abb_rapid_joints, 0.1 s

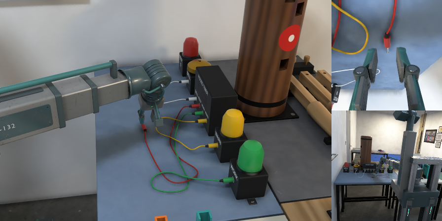R joints -23 89 74 74 24 -83 -77, 594 335 81, -6 42 -91, -99 -16 0, 28. Torso joints 606. Base. Camera 470 -718 792, 15 83 -54, 99 -17 1
MoveAbsJ [-23.2,89.2,73.8,73.8,24.4,-83.0,-77.5], vmax, fine, tool0;
g_MoveTo 27.8;
Set_torso [606.1];
Set_base [0.0,0.0,0.0];

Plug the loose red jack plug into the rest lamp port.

MoveAbsJ [-23.9,88.4,74.9,74.9,24.4,-82.1,-77.1], vmax, fine, tool0;
Set_base [0.0,0.2,0.0];
